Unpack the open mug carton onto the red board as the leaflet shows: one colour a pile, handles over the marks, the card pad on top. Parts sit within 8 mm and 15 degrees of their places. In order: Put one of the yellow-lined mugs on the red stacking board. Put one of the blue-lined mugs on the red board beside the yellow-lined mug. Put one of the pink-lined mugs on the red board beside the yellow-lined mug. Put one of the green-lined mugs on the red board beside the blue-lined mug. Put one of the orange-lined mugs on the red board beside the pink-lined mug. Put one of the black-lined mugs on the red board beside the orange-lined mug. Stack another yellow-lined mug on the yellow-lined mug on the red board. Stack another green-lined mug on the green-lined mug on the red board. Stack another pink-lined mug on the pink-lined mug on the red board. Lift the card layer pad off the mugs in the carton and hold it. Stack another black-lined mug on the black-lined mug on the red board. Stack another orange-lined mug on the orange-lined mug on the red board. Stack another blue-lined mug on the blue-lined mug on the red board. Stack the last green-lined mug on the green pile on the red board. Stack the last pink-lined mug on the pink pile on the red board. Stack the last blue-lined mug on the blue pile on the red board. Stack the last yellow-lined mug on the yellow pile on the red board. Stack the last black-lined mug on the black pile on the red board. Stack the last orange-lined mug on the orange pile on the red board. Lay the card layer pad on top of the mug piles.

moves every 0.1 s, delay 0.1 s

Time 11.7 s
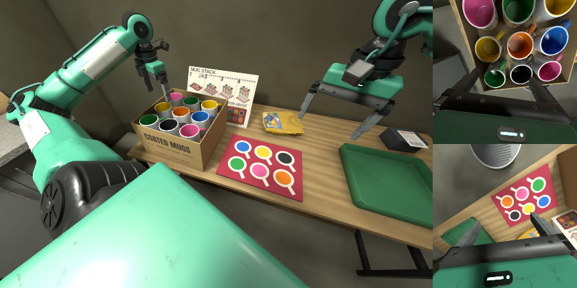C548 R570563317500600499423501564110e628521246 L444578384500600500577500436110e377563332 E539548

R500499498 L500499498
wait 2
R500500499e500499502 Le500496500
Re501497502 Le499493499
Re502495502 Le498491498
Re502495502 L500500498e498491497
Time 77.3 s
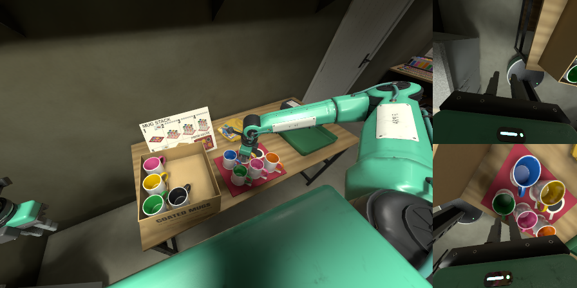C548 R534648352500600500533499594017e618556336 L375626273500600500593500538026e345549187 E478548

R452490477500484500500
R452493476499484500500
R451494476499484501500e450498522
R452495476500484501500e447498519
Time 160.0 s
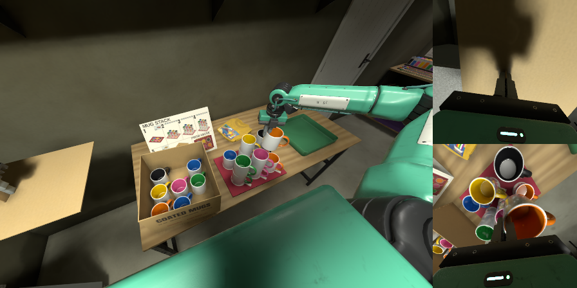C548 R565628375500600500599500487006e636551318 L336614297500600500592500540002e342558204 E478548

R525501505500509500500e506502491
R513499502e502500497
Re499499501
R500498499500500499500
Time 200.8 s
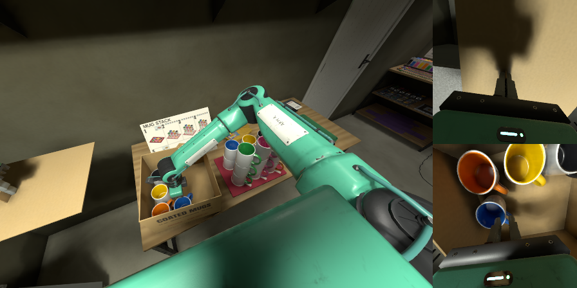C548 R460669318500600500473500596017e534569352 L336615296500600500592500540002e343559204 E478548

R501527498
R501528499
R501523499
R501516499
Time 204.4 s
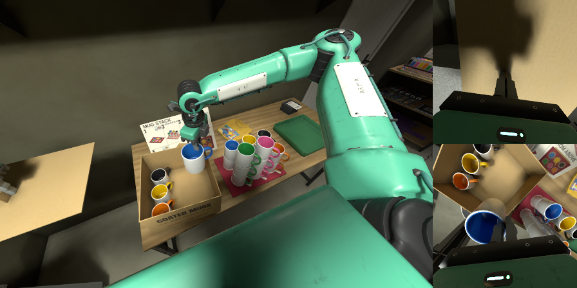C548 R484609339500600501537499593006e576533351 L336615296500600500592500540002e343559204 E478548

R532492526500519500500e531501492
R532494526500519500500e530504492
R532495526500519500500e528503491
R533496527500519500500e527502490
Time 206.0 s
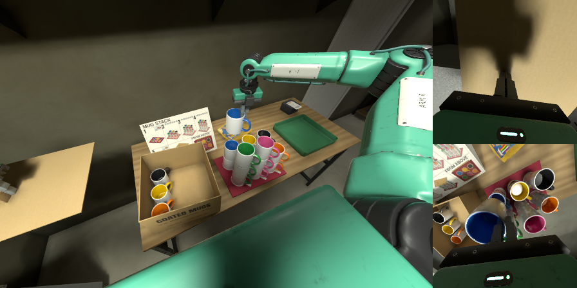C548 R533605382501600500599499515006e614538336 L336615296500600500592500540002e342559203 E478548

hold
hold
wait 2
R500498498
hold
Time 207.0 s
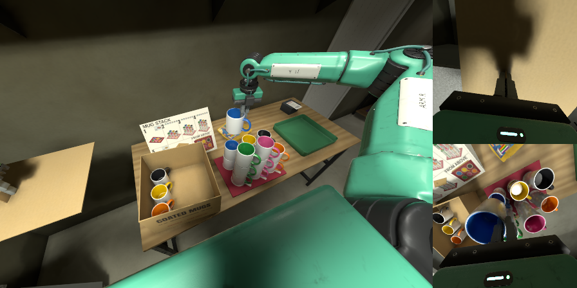C548 R533605381501600500599499515006e614537336 L336615296500600500592500540002e343559203 E478548

R501534499
R501541499
R501542499e491512508
R500538499
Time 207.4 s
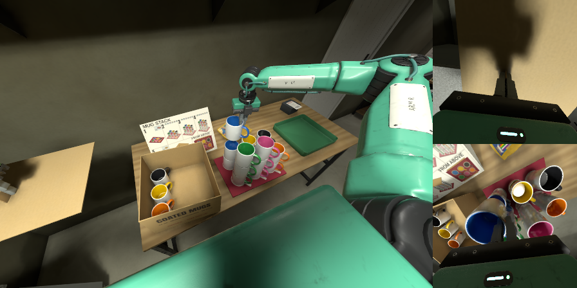C548 R533619381500600500599500515006e613543338 L336615296500600500592500540002e343559203 E478548

R500528499
R501520498
R501511498
R501509498500500500511
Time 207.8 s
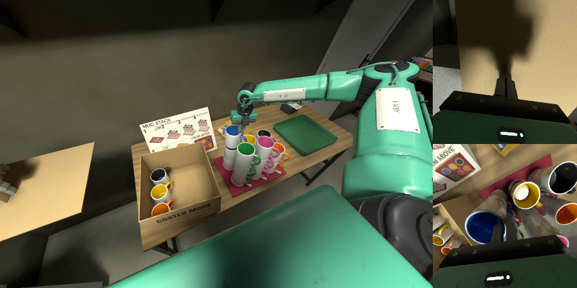C548 R533631381500600500599500515006e611547340 L336615296500600500592500540002e343559203 E478548

hold
R501501499
hold
hold
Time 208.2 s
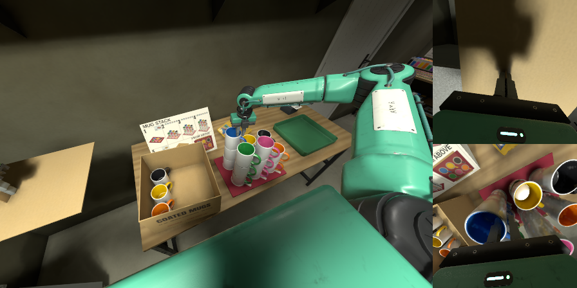C548 R533635381500600500599500515017e611548340 L336615296500600500592500540002e343559204 E478548

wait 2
R501489499
R500478498
R498471497499499500500
R494470494
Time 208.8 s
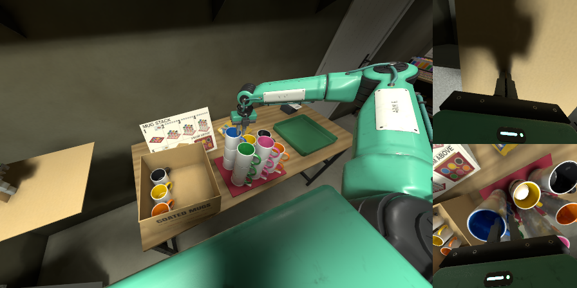C548 R533632381500600500599500515017e612546339 L336615296500600500592500540002e343559203 E478548

R482475488500499500500
R469481481500498500500e479486510
R459490476500497500500
R455495474500497500500
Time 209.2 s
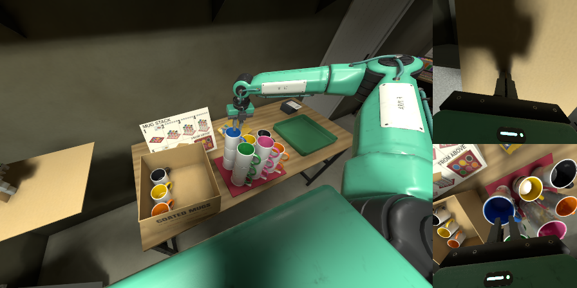C548 R525620377500600500599500517017e608542341 L336615296500600500592500540002e342559204 E478548

R454499472500498500500
R455499472500498500500
R455499473500497501500e459494514
R455499473500497501500
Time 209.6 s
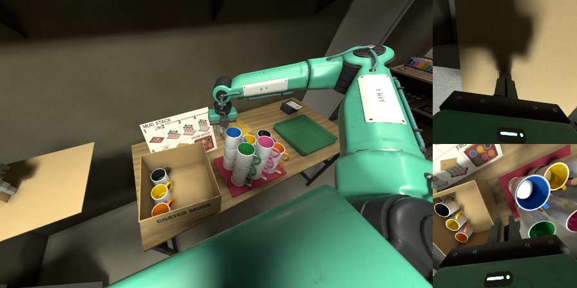C548 R506619366501600500598499521017e594539347 L336615296500600500592500540002e343559204 E478548

R455500472500497500500
R455501472
R455503473499498501500
R456505473500497501500
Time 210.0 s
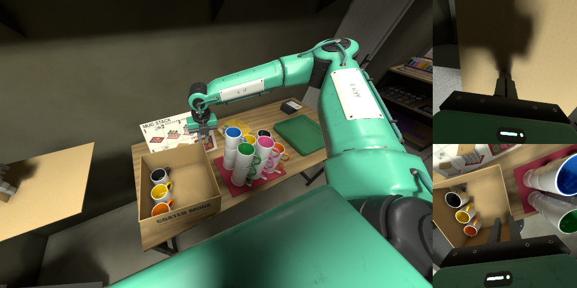C548 R486620355501600500597499524017e575537352 L336615296500600500592500540002e343559204 E478548

R457510474500497501500e452505504
R457514474500497501500e451507502
R459518475e452511500
R461522475500498500500e452515498
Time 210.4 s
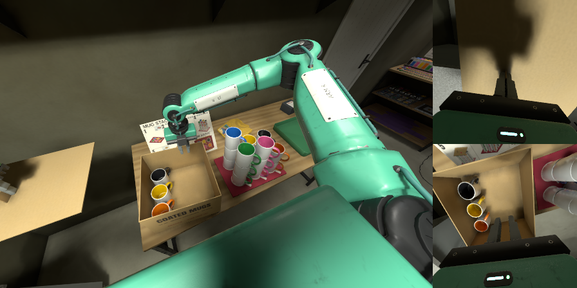C548 R467624344500600500596500528017e555539354 L336615296500600500592500540002e343559204 E478548

R462527477500497500500e453519496
R464531478500497501500e455522494
R468534480500497501500
R472538482500497501500
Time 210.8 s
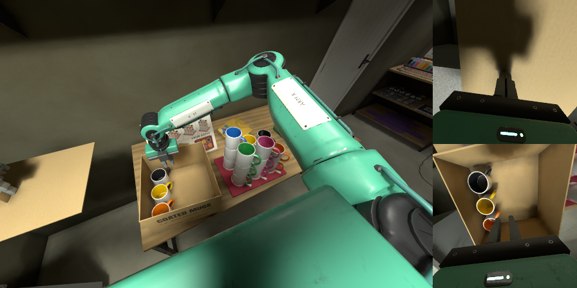C548 R450635334501600500595500532017e535546352 L336615296500600500592500540002e343559204 E478548

R479543486
R486547490500498501500
R494546496500497501500
R499542498
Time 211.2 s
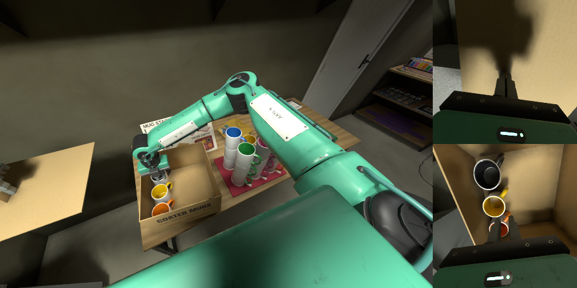C548 R440654328500600499594500535017e522559349 L336615296500600500592500540002e343559204 E478548

R502532500501499500500
R502523499501499500500
R501511499
hold
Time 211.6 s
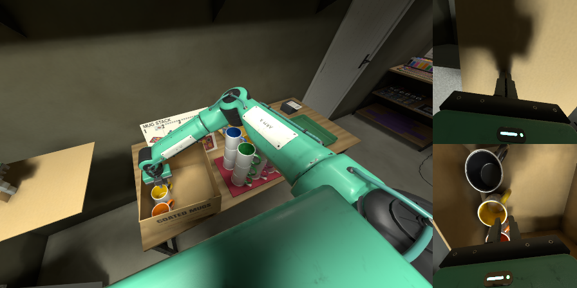C548 R440668328501600500593500538017e519569347 L336615296500600500592500540002e343559204 E478548

hold
R502499500
hold
hold
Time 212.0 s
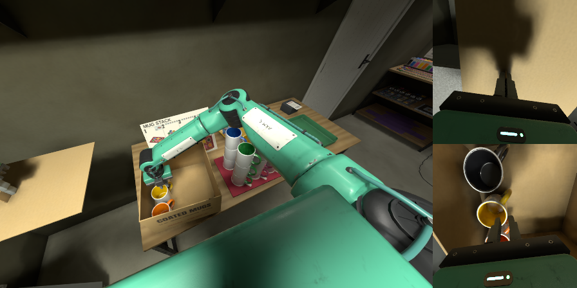C548 R440669328500600500593500538017e519569347 L336615296500600500592500540002e343559204 E478548

R502499500
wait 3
R502510501
R502521502
R502528501
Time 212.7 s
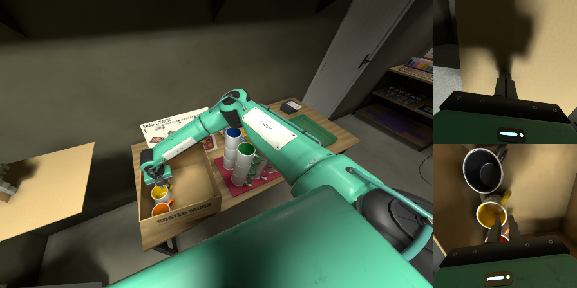C548 R440671328500600500593500538017e519570347 L336615296500600500592500540002e343559204 E478548

R502528500
R502524499
R501516499
R501507499
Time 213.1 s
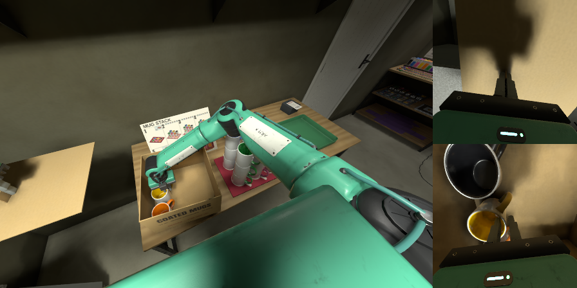C548 R440683329500600500593500538017e518578345 L336615296500600500592500540002e343559204 E478548

hold
hold
R501499500500500501483
hold
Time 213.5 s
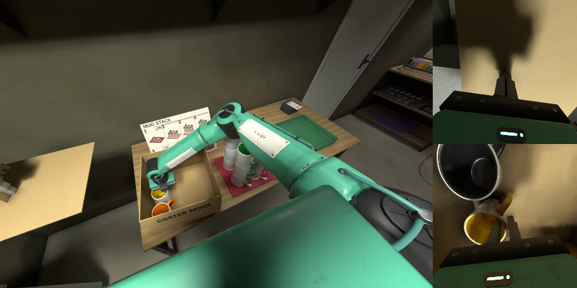C548 R440685329500600500593500538017e518580344 L336615296500600500592500540002e343559204 E478548

hold
hold
hold
hold
R502491499e496494500
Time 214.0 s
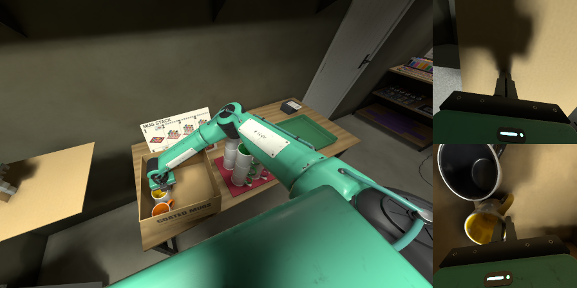C548 R440685329500600500593500538006e518580345 L336615296500600500592500540002e343559204 E478548

R502480499500500500500
R501467499
R501457499500500500500
R501449499
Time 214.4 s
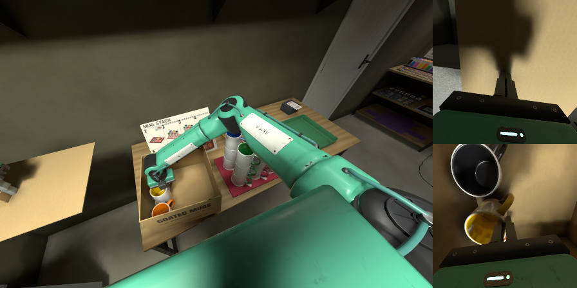C548 R441678329500600500593500538006e519574346 L336615296500600500592500540002e343559204 E478548

R502446499
R501444500
R501444499
R502444499e507467502
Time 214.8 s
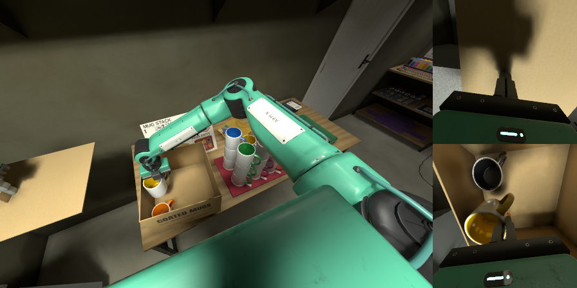C548 R440654329500600500593499538006e522561349 L336615296500600500592500540002e343559204 E478548

R502445499e508467501
R504448501500504501500e510471501
R510454504500508500500e514476502
R522460510500513500500e524477504
